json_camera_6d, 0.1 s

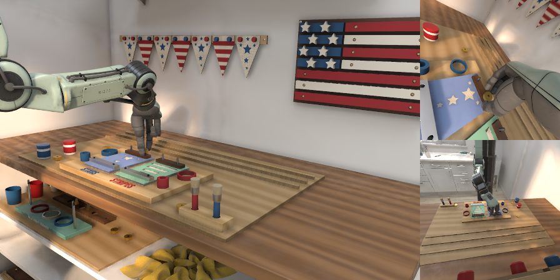R -206 22 1173, -2 96 28, 2 -28 96, 29, tips 19 32 148, 31 80 150, 8 80 150, -13 49 80. Base. Camera 380, 2 -97 -24
{"arm": {"position": [-0.206, 0.022, 1.173], "rotation": [-1.000, -0.023, 0.013, 0.018, -0.277, 0.961], "gripper": 0.029, "thumb": [0.019, 0.032, 0.148], "index": [0.031, 0.080, 0.150], "middle": [0.008, 0.080, 0.150], "ring": [-0.013, 0.049, 0.080]}, "base": [0.000, 0.000, 0.000]}

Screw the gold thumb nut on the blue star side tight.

{"arm": {"position": [-0.206, 0.022, 1.174], "rotation": [-0.964, 0.048, -0.263, -0.266, -0.274, 0.924], "gripper": 0.029, "thumb": [0.019, 0.032, 0.148], "index": [0.031, 0.081, 0.150], "middle": [0.008, 0.080, 0.150], "ring": [-0.013, 0.049, 0.080]}, "base": [0.000, 0.000, 0.000]}
